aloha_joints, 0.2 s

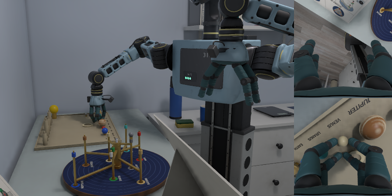R joints 72 124 -103 111 90 -61 -44, 195 -572 33, 0 0 -100, 87 50 0, 20, tips 19 -18 131, 19 18 131, -19 7 131, -19 -9 131. L joints 114 68 -85 120 -68 108 -35, 371 262 307, 0 0 -100, 0 -100 0, 112, tips 19 66 131, 19 -66 131, -19 -66 131, -19 66 131. Torso joints 721. Base. Camera 1007 615 448, -69 -70 -21, -71 70 0
[1.983, 1.196, -1.489, 2.088, -1.195, 1.893, -0.610, 1.00, 0.019, 0.066, 0.131, 0.019, -0.066, 0.131, -0.019, -0.066, 0.131, -0.019, 0.066, 0.131, 1.257, 2.163, -1.795, 1.932, 1.570, -1.057, -0.776, 0.18, 0.019, -0.018, 0.131, 0.019, 0.018, 0.131, -0.019, 0.007, 0.131, -0.019, -0.009, 0.131, 0.721, 0.000, 0.000, 0.000]

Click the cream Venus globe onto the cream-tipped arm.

[1.983, 1.196, -1.489, 2.088, -1.195, 1.893, -0.610, 1.00, 0.019, 0.066, 0.131, 0.019, -0.066, 0.131, -0.019, -0.066, 0.131, -0.019, 0.066, 0.131, 1.258, 2.163, -1.795, 1.932, 1.570, -1.057, -0.776, 0.18, 0.019, -0.019, 0.131, 0.019, 0.017, 0.131, -0.019, 0.005, 0.131, -0.019, -0.004, 0.131, 0.721, 0.000, 0.000, 0.000]
